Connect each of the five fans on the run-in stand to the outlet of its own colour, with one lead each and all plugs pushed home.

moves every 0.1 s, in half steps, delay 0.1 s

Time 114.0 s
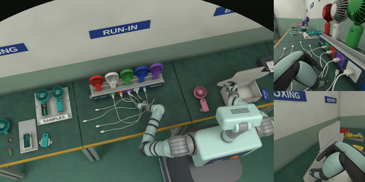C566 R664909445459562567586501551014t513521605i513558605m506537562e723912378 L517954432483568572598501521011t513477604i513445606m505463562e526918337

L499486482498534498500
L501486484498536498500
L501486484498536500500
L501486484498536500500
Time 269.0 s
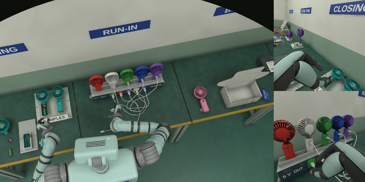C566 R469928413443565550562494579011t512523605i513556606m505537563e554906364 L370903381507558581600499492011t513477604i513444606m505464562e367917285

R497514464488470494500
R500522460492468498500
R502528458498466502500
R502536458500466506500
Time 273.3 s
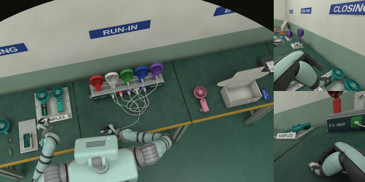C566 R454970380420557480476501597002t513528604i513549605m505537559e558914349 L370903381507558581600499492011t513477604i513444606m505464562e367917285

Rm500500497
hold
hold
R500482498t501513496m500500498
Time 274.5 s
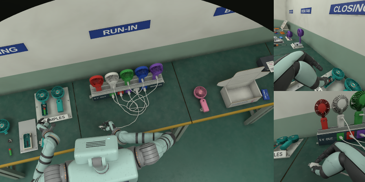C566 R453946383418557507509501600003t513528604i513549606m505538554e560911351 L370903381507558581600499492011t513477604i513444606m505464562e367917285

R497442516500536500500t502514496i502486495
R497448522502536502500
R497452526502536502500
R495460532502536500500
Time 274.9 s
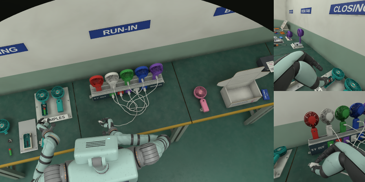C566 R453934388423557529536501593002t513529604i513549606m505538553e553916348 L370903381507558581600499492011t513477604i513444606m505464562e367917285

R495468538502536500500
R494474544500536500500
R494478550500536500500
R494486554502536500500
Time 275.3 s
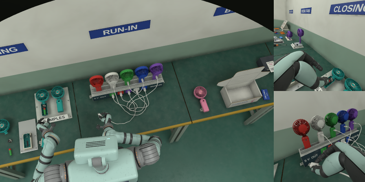C566 R452928398434557549560501580002t513529604i513549606m505538553e540921347 L370903381507558581600499492011t513477604i513444606m505464562e367917285

R494490560502536500500t501512496i502487495
R494494562500536500500t501513495i502486494
R494496564500536500500
R493500568502536500500i502486495e440474546
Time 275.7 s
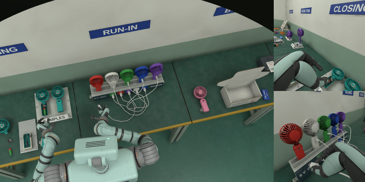C566 R451926410447557563577501564002t513529604i513549606m505538553e525922350 L370903381507558581600499492011t513477604i513444606m505464562e367917285

R491500572502536498500e442462558
R491502570500534500500e434464544
R490506560500534500500e431466527
R488510552500532500500e431464523
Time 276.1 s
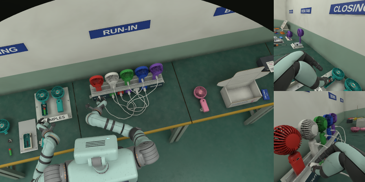C566 R449928428469557576593500537002t513529604i513549606m505538553e511915359 L370903381507558581600499492011t513477604i513444606m505464562e367917285

R488512544500528500500e441456530
R493508536500516500500e463458533
R497500528500506502500e483468527
R499498514e493482516
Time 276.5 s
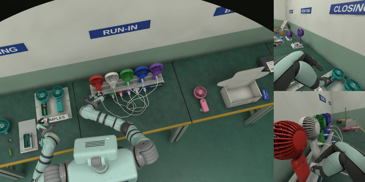C566 R447930437483557581598500521002t513529604i513549606m505538553e498906366 L369903381507558581600499492011t513477604i513444606m505464562e367917285

R502498502500500500500t502511497i502488496
Rt501507498i501492497
R502496498t501505499i501493498m500500501
Rt501506498
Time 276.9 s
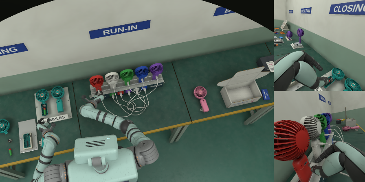C566 R447930439483556581598500520003t513528604i513549606m505538553e497904368 L370903381507558581600499492011t513477604i513444606m505464562e367917285

Rm500500502
hold
R504498498
hold
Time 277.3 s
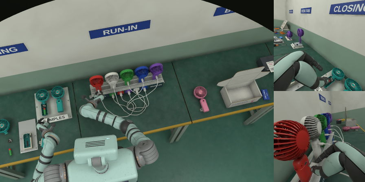C566 R447930439483557581598500520003t513528604i513549606m505538554e497904368 L370903381507558581600499492011t513477604i513444606m505464562e367917285

R504496498
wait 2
R500492502498502494500
R498488506498504488500e481476515
R500490506498504490500e485476517
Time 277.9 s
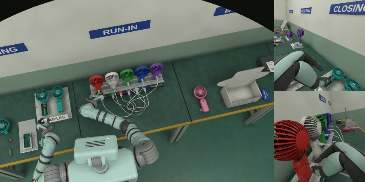C566 R447930439485557581598498520003t513528604i513549606m505538555e496903368 L370903381507558581600499492011t513477604i513444606m505464562e367917285

R502494506e494486512
R502498504e498490508
R502502504e498490506
R502504504e498490504
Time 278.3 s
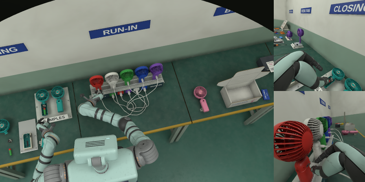C566 R447929441489559580598494518003t513528604i513549606m505538555e495899371 L369903381507558581600499492011t513477604i513444606m505464562e367917285

R502502504e498494504
R502500504e498494502
R502498504
R500496504
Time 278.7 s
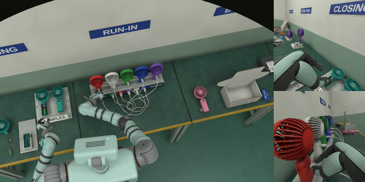C566 R447930442489559580598494518003t513528604i513549606m505538555e494898372 L370903381507558581600499492011t513477604i513444606m505464562e367917285

R500496504t501508498i501491497e500492504
Rt502509498i502490497m500500499e502492506
Rt502510497i502489496
Rt502511496i502487495
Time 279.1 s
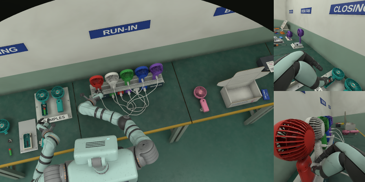C566 R446930442489558580598494518003t513528604i513549606m505538554e494897373 L370903380507558581600499492011t513477604i513444606m505464562e367917285

Rt502512496m500500499
hold
Rt502514495i503485494
Rt502516494i503483493
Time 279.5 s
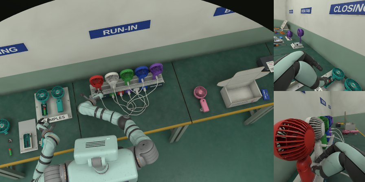C566 R446930442489559580598494518002t513529604i513549606m505538553e494897373 L370903381507558581600499492011t513477604i513444606m505464562e367917285

R502498504t502517494i503482493
R502498506500502502500t503517494
hold
Re498492504
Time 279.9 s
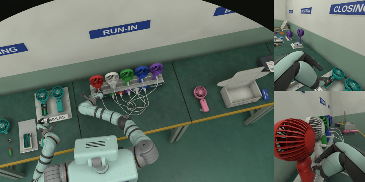C566 R446930442489559580598494517002t512529604i513549606m505538553e493896373 L370903380507558581600499492011t513477604i513444606m505464562e367917285

R500498506
hold
hold
R502500506508504506500t504519493i504479490e496496502
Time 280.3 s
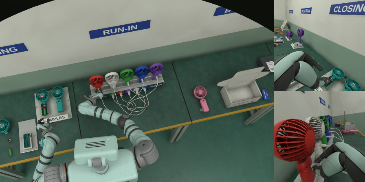C566 R446930442489559580598495517002t512530604i513549606m505538553e493895373 L370903380507558581600499492011t513477604i513444606m505464562e367917285

R500500508514508511500t505522491i505475488e490490504
R498500508516508511500t505523490i505475487e484488501
R498500510516510511500e478486499
R498502512518510511500e474486495
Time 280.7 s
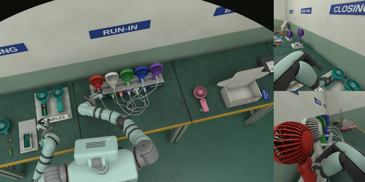C566 R446930443490550586599500511001t512530604i513549606m505538553e491894374 L370902380507558581600499492011t513477604i513444606m505464562e367917285

R498502512518508511500e472488495
R498500512510506508500t503523490i505474487e476488495
R497498514502506506500e478486495
Re484490497
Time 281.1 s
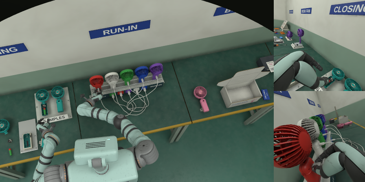C566 R445930443493541591600505506001t512531603i513550606m505538553e487891373 L370902380507558581600499492011t513477604i513444606m505464562e367917285

hold
hold
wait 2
R502500508t505521491i504475488
R502498504t504511496i502485494m500500502
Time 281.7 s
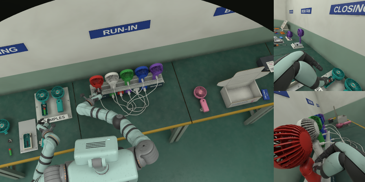C566 R445930444494541591600506504000t510531603i513550606m505538553e485890373 L370903380507558581600499492011t513477604i513444606m505464562e367917285

R502498502t503498500i500500498m500500504e506494508
R504498498t503492501i499507499m500499505e508492512
Rt503491501i500507499m500499508e506494508
R504496496502498500500t502491501i500507500m500499507
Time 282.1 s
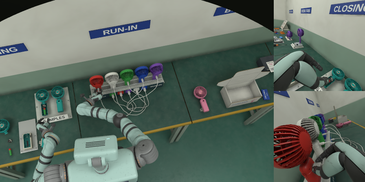C566 R445930443494541591600506504004t512528604i513552605m505538556e487889375 L369903381507558581600499492011t513477604i513444606m505464562e367917285

R506500488514494499500t500496501i499503501m500499504
R509504480524488497500t500500501i500500501m500500501
R511508476528484495500t500501500e530518503
R511510474526484495500e526516503
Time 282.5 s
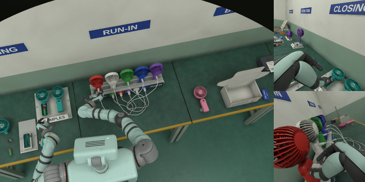C566 R446930442491534593600505508014t513520605i513558605m506536563e490892375 L369903381507558581600499492011t513477604i513444606m505464562e367917285

R509508482516490497500e516512499
Re504504498
hold
hold
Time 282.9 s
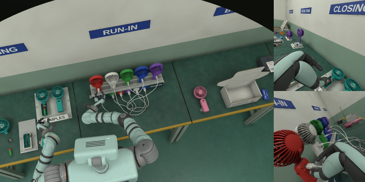C566 R447932438482520596598500518013t513522605i513557606m506536562e494894376 L370903381507558581600499492011t513477604i513444606m505464562e367917285

R500498498t500503500i500496500
R500502496t500505500i500494500
Ri500494500
R502498498t499505500i500494500
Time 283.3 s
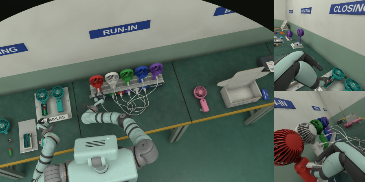C566 R447933438483520596598500518009t513524605i513554606m506536562e493894375 L370903381507558581600499492011t513477604i513444606m505464562e367917285

Rt499504500i500495500
Rt499504500
Rt500502499i501496499
R502498500t501506498i501493497m500500498
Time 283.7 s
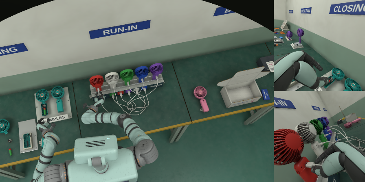C566 R447933438483520596598500518001t512529605i513548606m506536562e493894375 L370903381507558581600499492011t513477604i513444606m505464562e367917285

Rt500502500i500500499m499500500
R502496498t500499500i500501500
Rt501503499i501496499m500500499
Rt501506498i501492498m500500497
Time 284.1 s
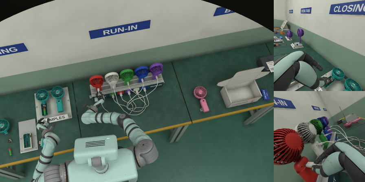C566 R447933438483520596598500518000t513530604i514547605m505536562e493894375 L370903381507558581600499492011t513477604i513444606m505464562e367917285

hold
Rt501507498i501493498m500500497
R502496500t501508498i502492497m500500497
R502496502
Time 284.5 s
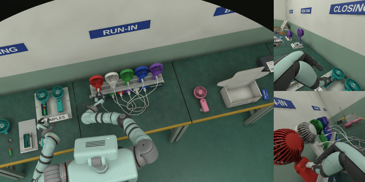C566 R447933438483520596598500518000t513531604i514544605m505537559e493894375 L370903381507558581600499492011t513477604i513444606m505464562e367917285

R502496504i501492497m500500497
R502496504t501508497
R502496506m500500498
R504494508m500500498
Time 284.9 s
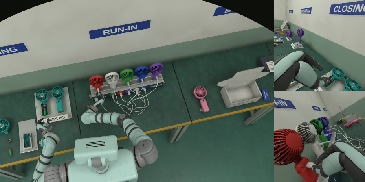C566 R447933439483520596598500518000t513531604i514544605m505537556e493894375 L370903380507558581600499492011t513477604i513444606m505464562e367917285

R504492508
hold
R504494510m500501499
R504494510
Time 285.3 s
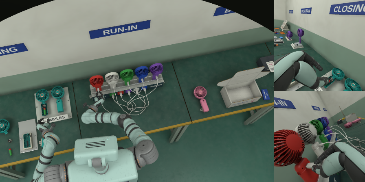C566 R447932439483521596598500518000t512531604i514544605m505537554e493894375 L370903380507558581600499492011t513477604i513444606m505464562e367917285

hold
hold
R502496512
R501496514
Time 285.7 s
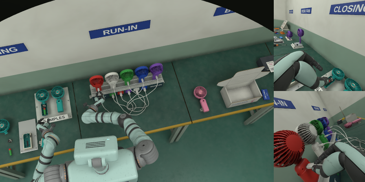C566 R447932439483521596598500518000t512531604i514544605m505538553e494894375 L370903380507558581600499492011t513477604i513444606m505464562e367917285

R501494514t501507498i501494498
R499496516
R499496518
R499498518t501506499i501494498
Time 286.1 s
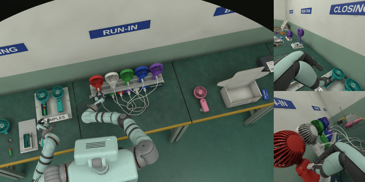C566 R447931440483520596598500518000t512531604i514544605m505538553e493894375 L370902380507558581600499492011t513477604i513444606m505464562e367917285

R499496516
R497496516i501494498
R497496518
Rm500500501
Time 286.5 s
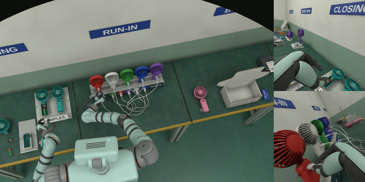C566 R447931440483521596598500517000t512531604i514544605m505538553e493894375 L370902380507558581600499492011t513477604i513444606m505464562e367917285

Rt502504499i501495499
Ri501496499m500499502
Rt502503499
R497496516i500497499m500500502
R500496506t501500500i500500499m500500502
R504496496t501495500i499506500m500501503
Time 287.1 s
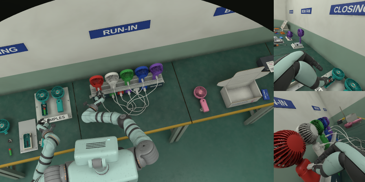C566 R447931440483521596598500517000t512531604i514545605m505537556e493894375 L370902380507558581600499492011t513477604i513444606m505464562e367917285

R504498494t501492501i499510500m500501504
R504498492i499510500
R504494490i499506500m500500502
Rt500498500m500500501
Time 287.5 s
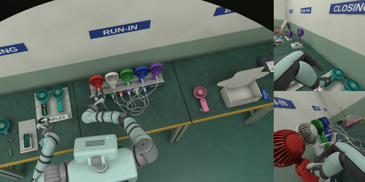C566 R447932439483521596598500518009t513524605i513554605m505538560e494894376 L369903381507558581600499492011t513477604i513444606m505464562e367917285

Rm500500501
R504496498
R504484488m500499501
R509470474498500500500e517474525
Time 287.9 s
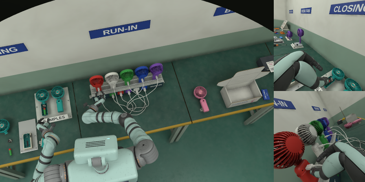C566 R448931438483520596598500518011t513523605i513555605m505538561e495894376 L370903381507558581600499492011t513477604i513444606m505464562e367917285

R514460460488498498500e525454539
R516454451476498495500m500499501e524438545
R518454445468498495500e516424547
R516458443464498493500e506414540
